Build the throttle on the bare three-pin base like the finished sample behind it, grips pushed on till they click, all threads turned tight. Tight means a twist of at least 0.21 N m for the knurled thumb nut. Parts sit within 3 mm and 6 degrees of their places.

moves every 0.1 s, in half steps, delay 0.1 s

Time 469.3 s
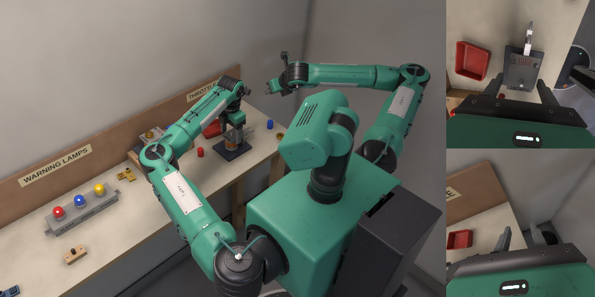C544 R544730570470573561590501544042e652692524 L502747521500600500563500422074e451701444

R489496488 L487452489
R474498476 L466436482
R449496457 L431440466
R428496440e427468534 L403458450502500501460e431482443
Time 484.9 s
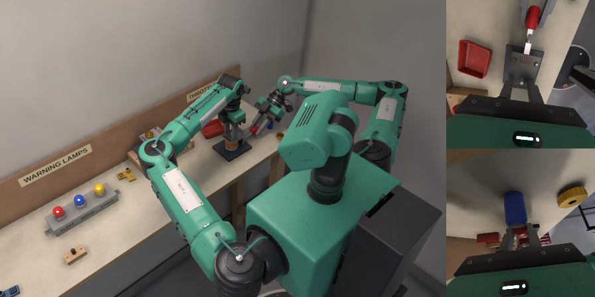C544 R525757539442568455561500421039e643712530 L502745521499600500563500422030e451697443

hold
R499494496
R499484496
R500468494
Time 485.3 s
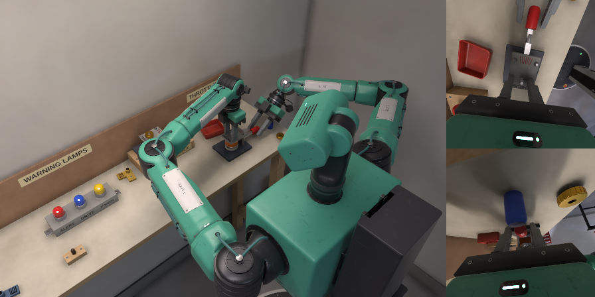C544 R525757539442568455561500421040e643712530 L502745521499600500563500422030e451697443

R502444494503494497500
R504426495510486491500
R509428499527464475500
R515442507544440462500
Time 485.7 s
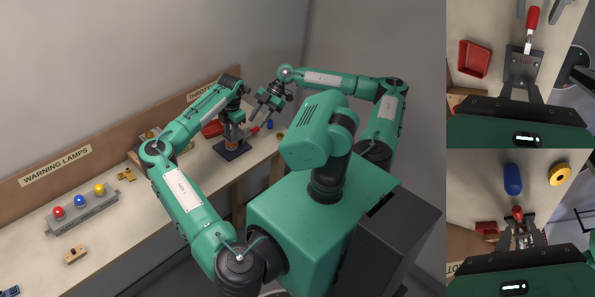C544 R526744539449573454567501426040e642709530 L502745521499600500563500423030e450697443

R513462530555430462500e401452536 Le505502504
R512476553560430465500
R513488568565430476500
R513498574567428483500
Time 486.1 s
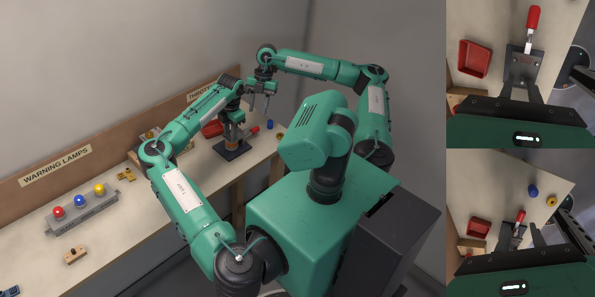C544 R528737547490596475595502468040e624699537 L501745521499600500563500423030e451697443

R517502561568428491500
R523498537569428502500
R534498505570428513500
R541498480567430521500e620514456
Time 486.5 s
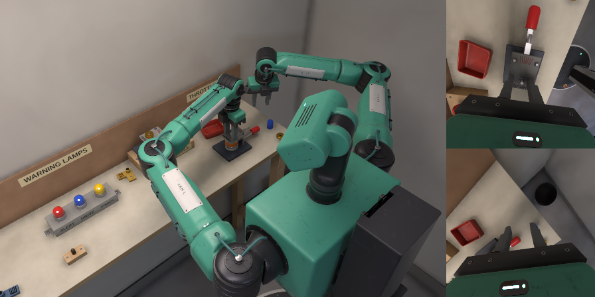C544 R533737558493597523597501522040e625697537 L501745521499600500563500422030e451697443

R538504469559434526500e632518441
R527510469547442529500
R514518477528464518500
R504520489
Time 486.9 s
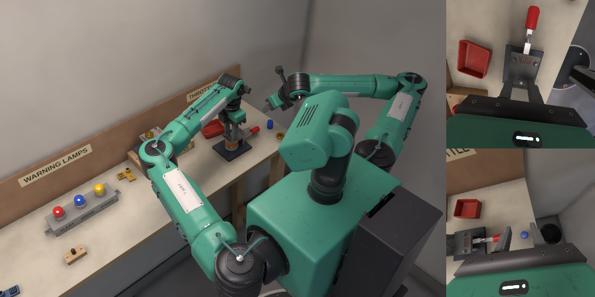C544 R540739553460577549577500563040e652700525 L502745521499600500563500423030e451697443

R497512497
hold
hold
hold
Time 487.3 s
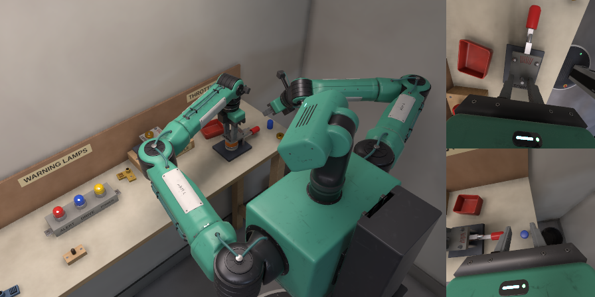C544 R540741552458576549576500565040e655702523 L501745521499600500563500423030e450697443

hold
hold
hold
R499498496
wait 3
R501504498
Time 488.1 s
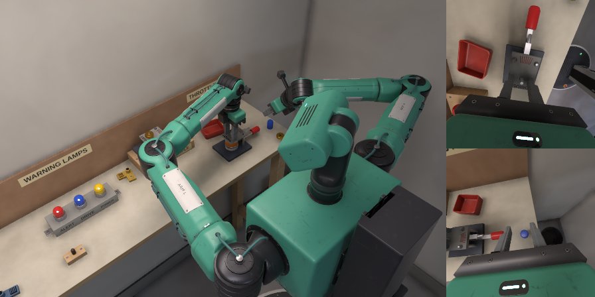C544 R540741552458577549576500565040e655702523 L502745521499600500563500422030e451697443

R502512501
R502526501499500502500
R502538501499498502500
R503550499
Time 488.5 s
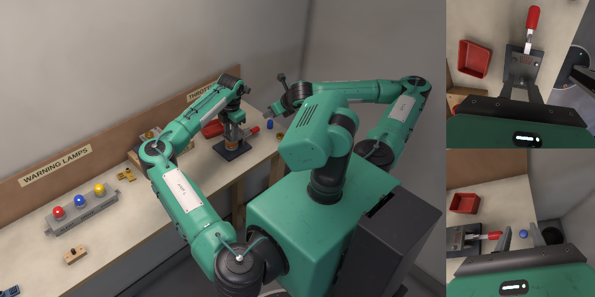C544 R540746553458576549576500565040e656703522 L502745521499600500563500423030e451697443

R501556498
R499548497
R499534497
R501518496
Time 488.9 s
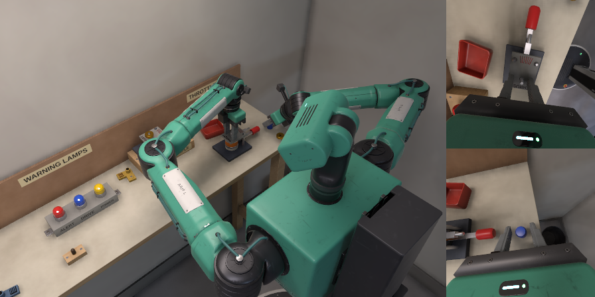C544 R541757553457576549576500566040e656705522 L502745521499600500563500422030e451697443

R501510496
hold
hold
R499496497500500500460
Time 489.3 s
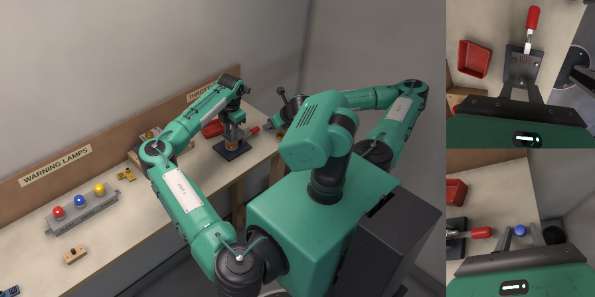C544 R541759553458576549576500565040e656706522 L502745521499600500563500422030e451697443

hold
hold
R501498498
hold
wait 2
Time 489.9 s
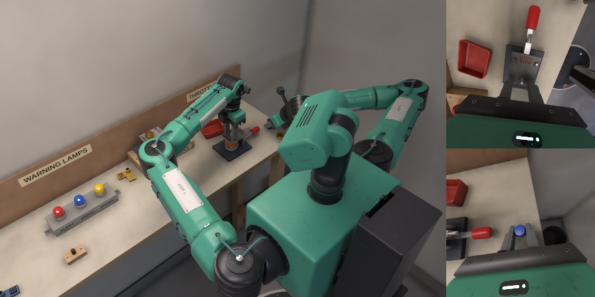C544 R541759553458576548576501566023e656706522 L502745521499600500563500423030e451697443

R499486497 L501504498
R499470497 L501508498
R499446497 L501514498
R501432498496504499500 L501518498
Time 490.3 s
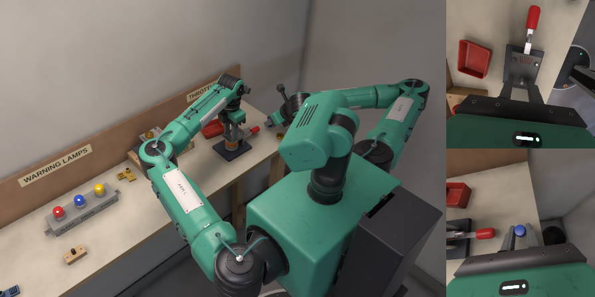C544 R541755553458576548576500566023e656705522 L502745521499600500563501423030e451697443

R505444497479526487500 L501520498
R508468494458550473500e423476548 Le502512501
R506482489443562468500 L499520497
R500486481437568473500
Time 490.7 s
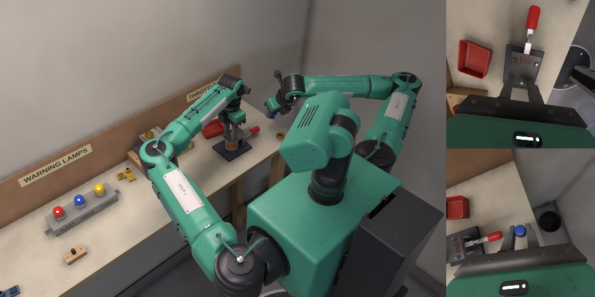C544 R542745552478590539589502545023e648701527 L502745521499600500563501423030e451697443

R492486474432570481500
R481484470430570489500
R470482469430568500500
R464482469431568510500e481506506
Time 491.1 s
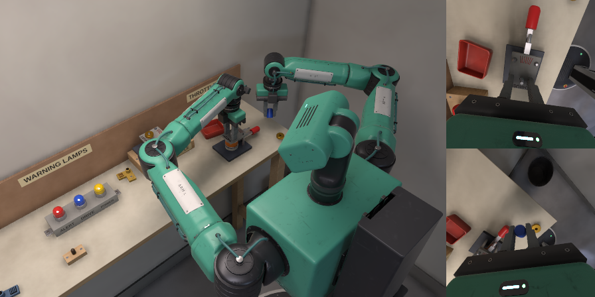C544 R539742547498600494600501493023e632699535 L502745521499600500563501423030e451697443

R465484471434568520500
R465484478435570529500
R466488482439570536500
R468494489448566542500
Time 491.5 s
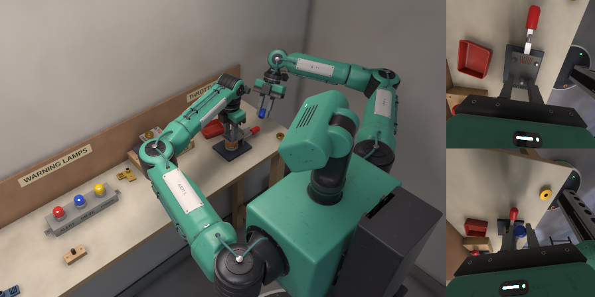C544 R532739541469583455583501444023e633702534 L502745521499600500563501423030e451697443

R470518490466546531500
R473542491483524518500
R482544492
R495532496
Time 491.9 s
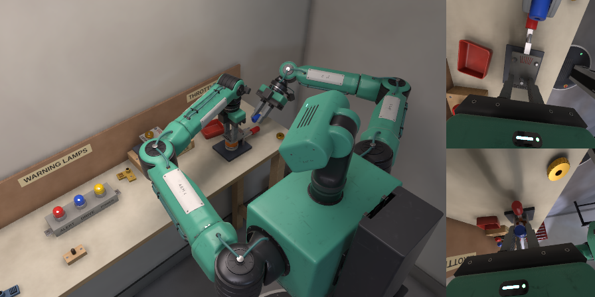C544 R526744540441564451563499423023e643708530 L502745521499600500563501423030e451697443

R501516498
hold
hold
hold
R497502497
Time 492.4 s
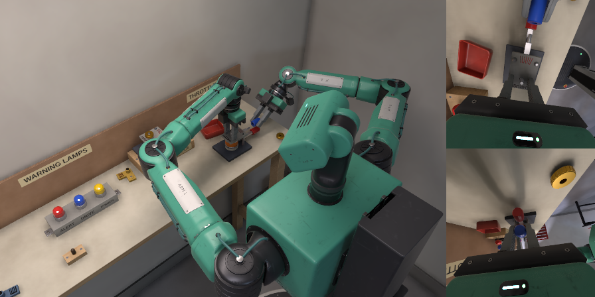C544 R526747539441564452563500422023e643710530 L502745521499600500563501423030e451697443

R495504496
R493506496
R493508496499502502500
R493508496
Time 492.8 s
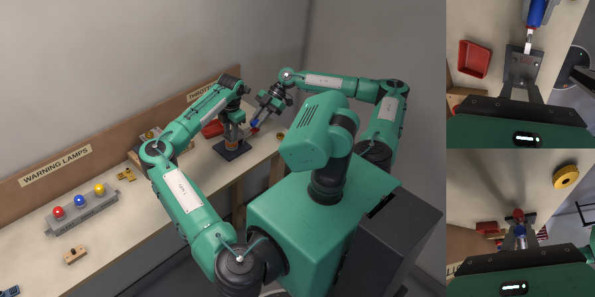C544 R525749539441564452563500422023e643710530 L502745521499600500563501423030e451697443

R492504493500500500500
R490500492
R490498492
R492500493
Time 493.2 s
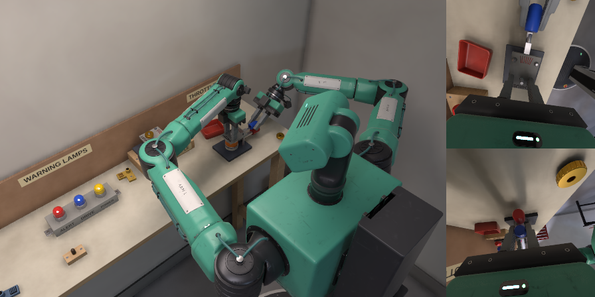C544 R523750538440564452563500422023e642711530 L502745521499600500563501423030e451697443

R496502494
R496504494
R494506494e492496504
R494506494
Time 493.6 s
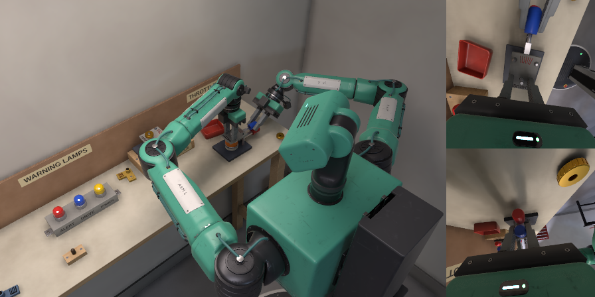C544 R522750537440564452563500422023e641711530 L502745521499600500563501423030e451697443

R495502496
R496502494
R492498493
R491498490
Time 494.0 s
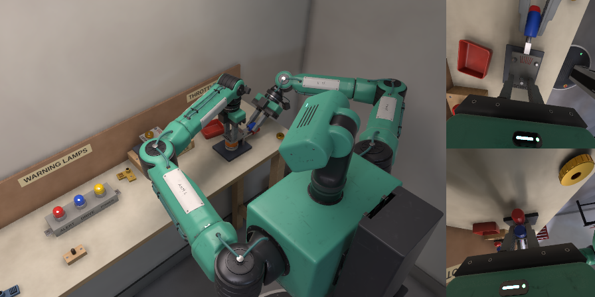C544 R521750537440564452563500422023e641710531 L502745521499600500563501423030e451697443

R489498490
R490496492
R492498493
R492498493
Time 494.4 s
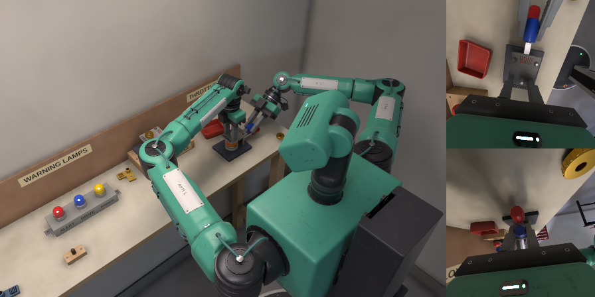C544 R520750535440564452563500422023e640710531 L502745521499600500563500423030e451697443

R491498490
R487498489
R486498487
R484498486
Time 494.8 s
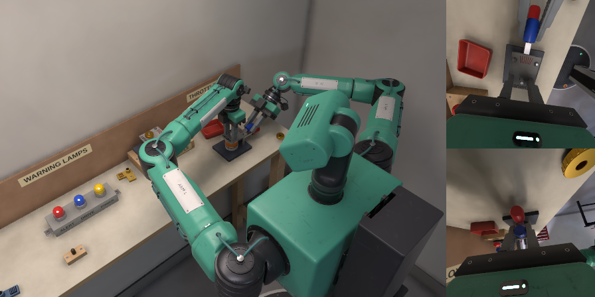C544 R519750535441565452563500422023e639710531 L501745521499600500563500423030e450697443

R484498486
R480498483
R479498482
R497498497500500500500 L497498497
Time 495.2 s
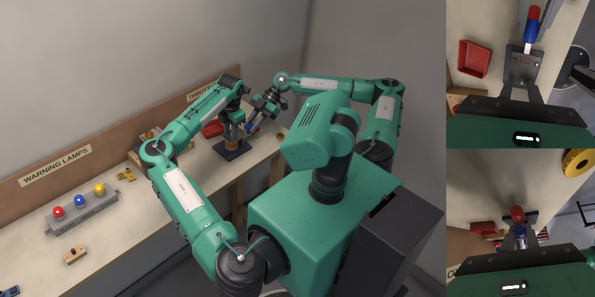C544 R519750535441565452563500422023e639710531 L501745521499600500563500423030e450697443

hold
L499500497
R497498495
hold
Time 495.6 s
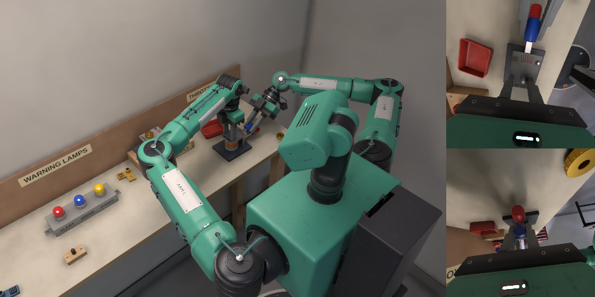C544 R519750535441565451564500423023e639710531 L501745521499600500563500423030e450697443

hold
hold
R497498495499502502500
R499498496499506502500
R504498495499508502500
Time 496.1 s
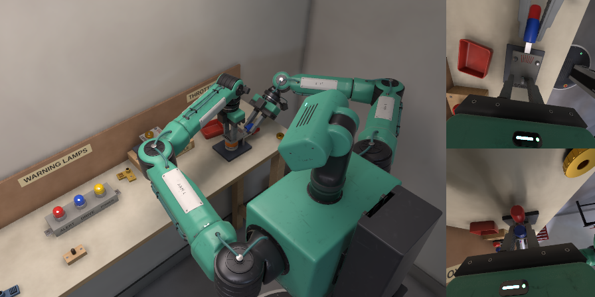C544 R519750535440564452563500422023e639710531 L501745521499600500563500422030e450697443

R503498497
R502498501
R504498501
R504498501
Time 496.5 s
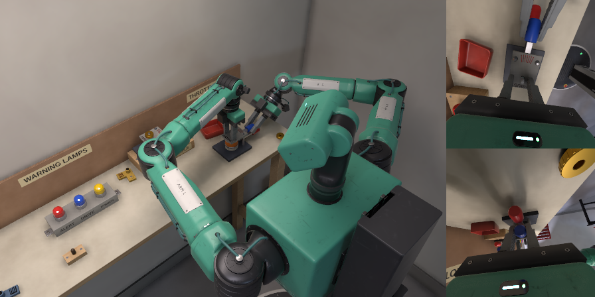C544 R520750535439564453561500421023e641710530 L501745521499600500563500422030e450697443

hold
R505498504
R507498504
hold
R501498498500500500500 L501498498
hold
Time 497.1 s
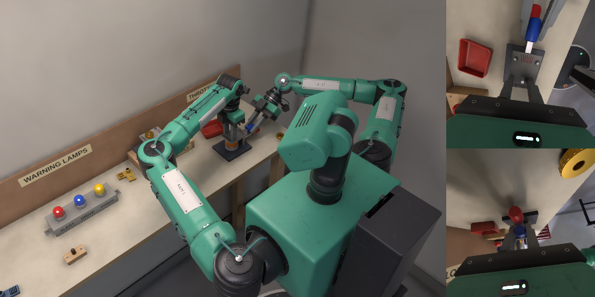C544 R520750535439564453561500421023e641710530 L501745521499600500563500423030e450697443

hold
hold
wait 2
R502496501500502500517 L501490496
L499478496
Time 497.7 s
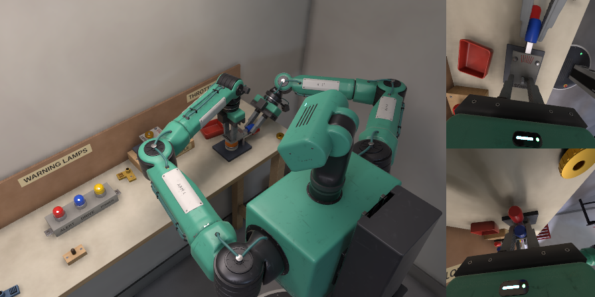C544 R520750535439564453561500421023e641710530 L501745521499600500563500422030e450697443

R501486498 L494458494
R497476495 L484446486
R497454495 L450456460
R501438496503494497500 L415472433501500498520e419494439
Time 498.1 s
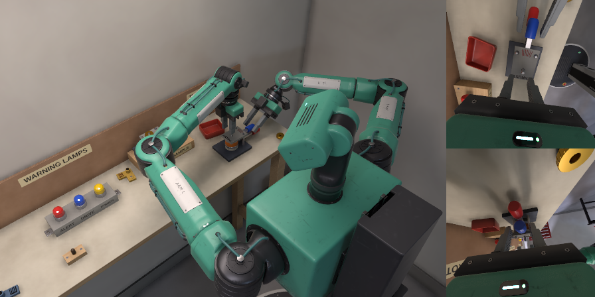C544 R520747535438563454560500420040e642710530 L499736519499600500563500422030e449693442

R510444495517472482500 L394484420e409498425
R523462493532446469500 L392490419e412500416
R553478495544430464500 L396494421500500500500
R579486497553424469508 L400492422
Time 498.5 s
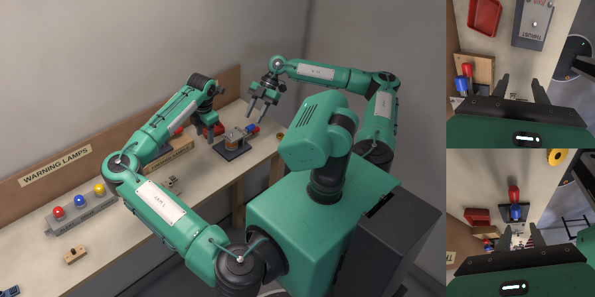C544 R524737534462579451579501439040e635705534 L476733503500600500563500423050e431692426

R593494500557422475500 L412492428
R590500503559422482500e515474494 L427492442
R574510506560424491500 L446496459
R556522508556432498500 L467498474
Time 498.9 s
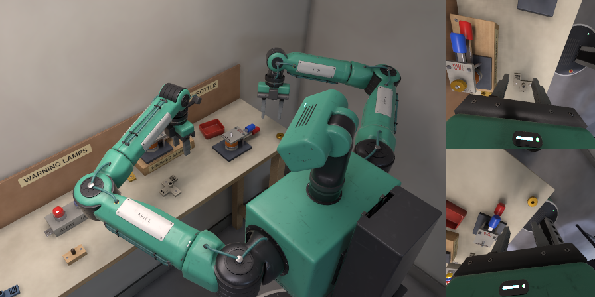C544 R542736535497598479600502492048e633699534 L459732489500600501563500423050e417694409

R539540505534458499500 L486498487
R528552499513484500500
R516546497
R505530497
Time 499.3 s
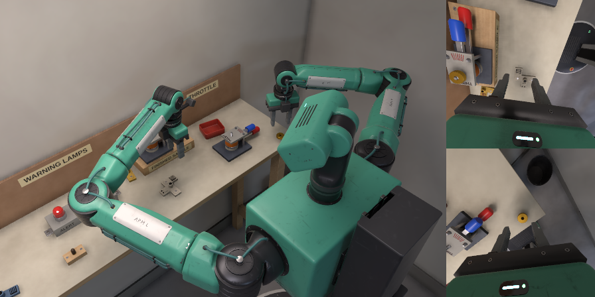C544 R550745536500600500598500519048e641700531 L456732487500600500563500423050e415694405

R499512496
hold
R499498496
hold
hold
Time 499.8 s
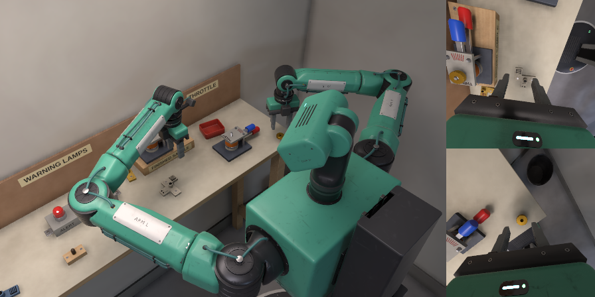C544 R550748536500600500598500518048e642701530 L456732487500600500563500423050e415694405

hold
L497498497
L496498494
L497498495
hold
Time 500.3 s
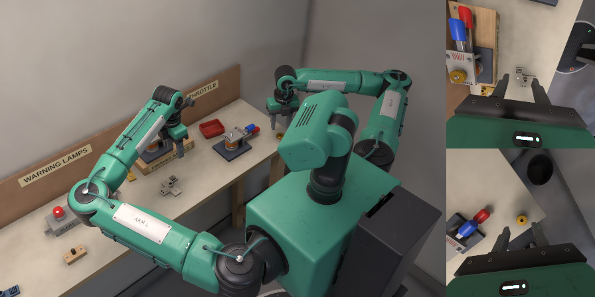C544 R550748536500600500598500518048e642701530 L455732487500600500563500423050e415694404

hold
R501504498
R503514499501500498500
R504530499
R504542499
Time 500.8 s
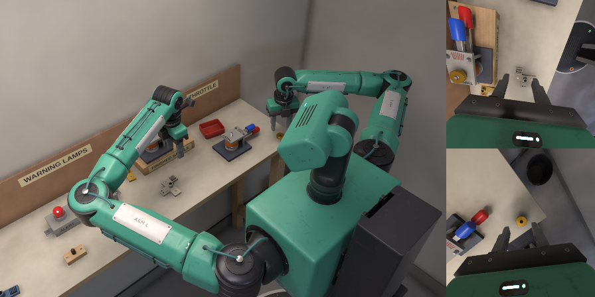C544 R550751536500600500598500518048e642702530 L455732487500600500563500423050e415694404

R503544499
R501538498
R499524496
R499512496
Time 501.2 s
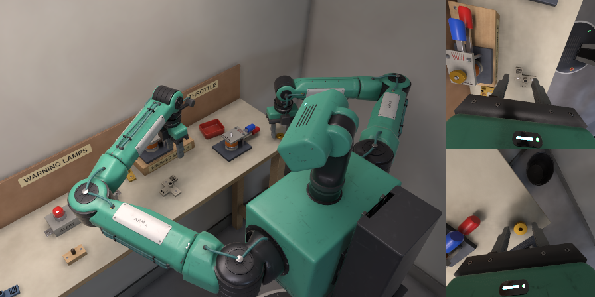C544 R551760536501600500598499518048e643705530 L455732487500600500563500423050e415694404

R501504498
R501500498
hold
R499498497500500500460
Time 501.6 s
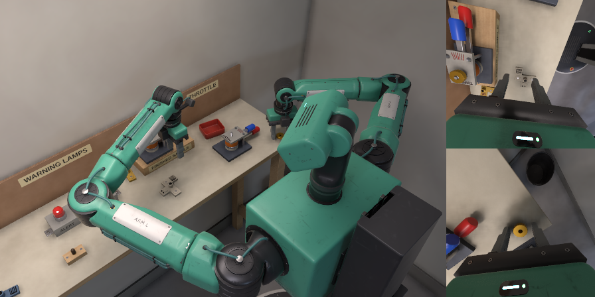C544 R551761536501600500598499518048e643705530 L455732487500600500563500423050e415694404

R499498497500500500460
R499496497500500500462
hold
hold
R501498496
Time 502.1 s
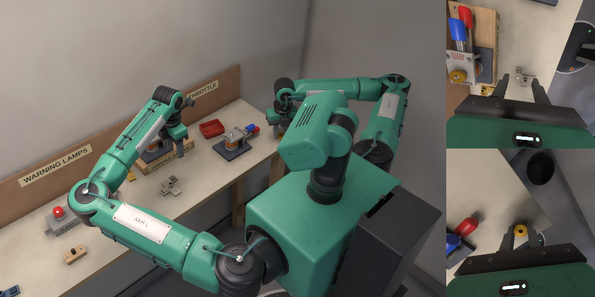C544 R551761536501600500598499518027e643705530 L455732487500600500563500423050e415694404

hold
hold
hold
R501484498
R501466498
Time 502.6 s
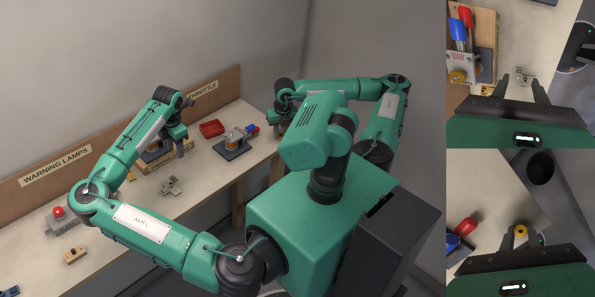C544 R551761536501600500598499518027e643705530 L455732487500600500563500423050e415694404

R499440497501496498500e492478504 Le501502503
R495420496501488498500
R475412492500462500500
R452416486500436500500
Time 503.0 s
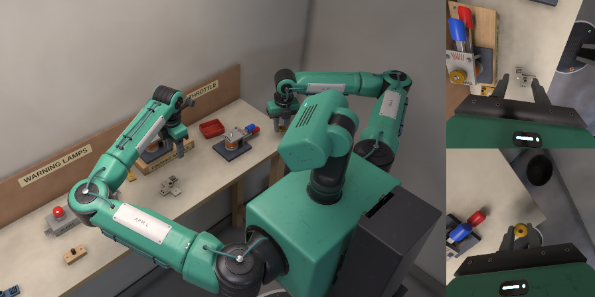C544 R550750536501600500597499522027e642701530 L455732487500600500563500423050e415694404

R418430479500434500500
R393444474500444500500e384474537
R381456470500454500500e373472531
R380460468500458500500e372476522
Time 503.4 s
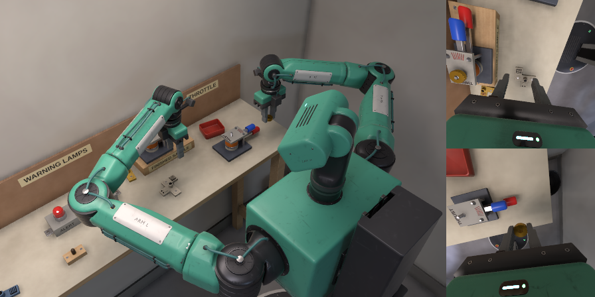C544 R534735532501600500578499562027e625696537 L455732487500600500563500423050e415694404

R380470468499454502500e369482513
R380482468499448502500
R398510472501450503500
R421536478501458503500
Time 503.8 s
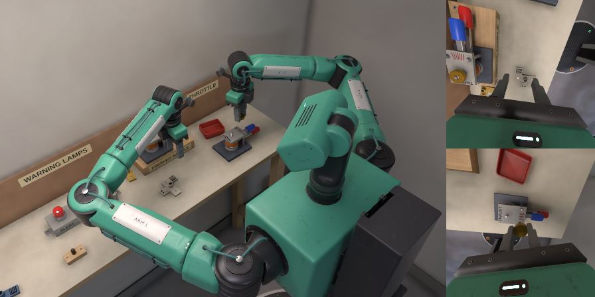C544 R508729526501600500552500586027e597692540 L455732487500600500563500423050e415694404

R460542488499476502500
R489532496500492500500
R502518501
hold
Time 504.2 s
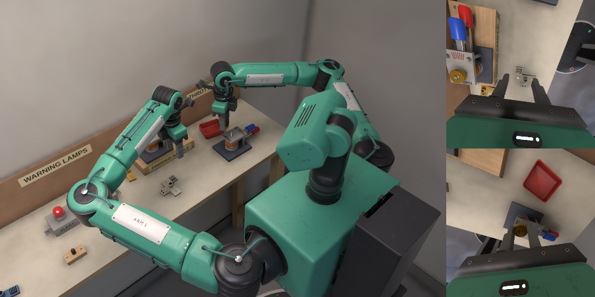C544 R497736523501600500533500594027e587695540 L455732487500600500563500423050e415694404

hold
hold
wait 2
R503498497
hold
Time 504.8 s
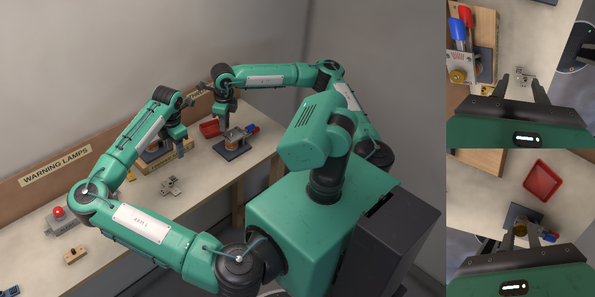C544 R497737524501600500533500594027e587696540 L455732487500600500563500423050e415694404

R503498499
hold
hold
R506498494
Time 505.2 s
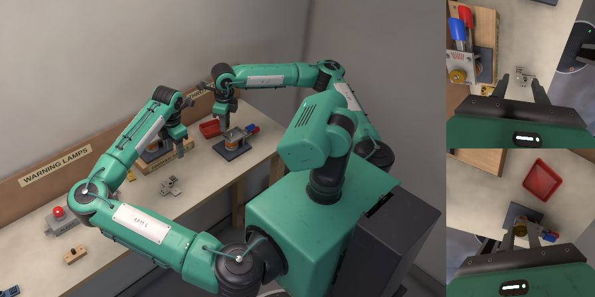C544 R497737524501600500533500594027e587696540 L455732487500600500563500423050e415694404

R515498492
R525498487501500503500
R530498485
R522500491
